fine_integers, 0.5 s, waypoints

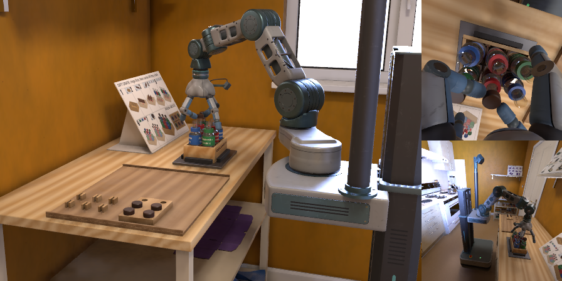R 514 -363 939, 0 1 -100, 49 87 1, 30, tips 0 -25 126, 97 0 156, 0 25 127, -97 0 156. Base. Camera -69 1365 1331, 29 -93 -25, -95 -30 1
51369,-36338,93902,7990,30375,111,3047,0,-2464,12638,9748,0,15596,0,2483,12677,-9726,0,15551,0,0,0

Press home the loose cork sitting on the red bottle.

51358,-36365,95897,7988,30369,108,3266,0,-2570,12738,12301,0,13920,0,2603,12779,-12180,0,13982,-6,0,4
